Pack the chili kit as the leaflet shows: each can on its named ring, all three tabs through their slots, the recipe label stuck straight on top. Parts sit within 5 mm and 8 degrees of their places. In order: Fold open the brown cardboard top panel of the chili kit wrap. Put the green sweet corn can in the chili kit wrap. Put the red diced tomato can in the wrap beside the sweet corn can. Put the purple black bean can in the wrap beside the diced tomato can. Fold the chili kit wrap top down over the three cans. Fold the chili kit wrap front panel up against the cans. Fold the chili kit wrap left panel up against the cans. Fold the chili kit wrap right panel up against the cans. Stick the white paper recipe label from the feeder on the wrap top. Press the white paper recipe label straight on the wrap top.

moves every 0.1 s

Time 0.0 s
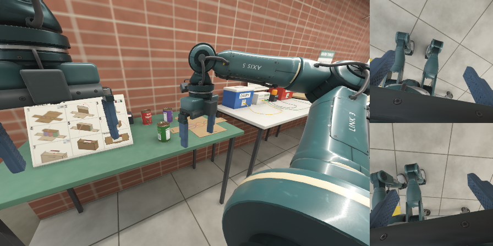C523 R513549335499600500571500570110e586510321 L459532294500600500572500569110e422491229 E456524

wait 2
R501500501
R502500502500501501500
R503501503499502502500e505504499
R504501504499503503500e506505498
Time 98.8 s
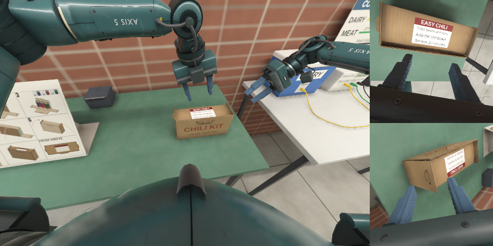C548 R566574351430571488430429489050e617525285 L516564338524596513596474514060e431512309 E502548

done
